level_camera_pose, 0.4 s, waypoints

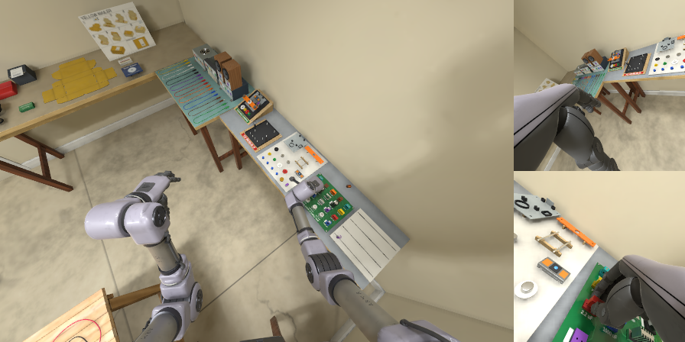R 288 889 333, 5 100 6, 79 -7 61, 4, tips 13 38 123, 21 57 125, 5 56 125, -12 43 56, -28 40 51. L -290 557 179, -7 100 6, -5 6 -100, 96, tips 15 12 123, 26 -105 124, 5 -106 125, -16 -106 122, -40 -102 103. Base. Head -6 64. Camera 930, 0 90 43, 100 0 0
R572722333505600506579493561004t500500500i500500500m500500500r500500500l500500500 L428639295493600506495506400096t500500500i500500500m500500500r500500500l500500500 B500500500 E500500

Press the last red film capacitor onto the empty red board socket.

R572727331504600505579494561000t509546468i498473485m500473483 L427639295
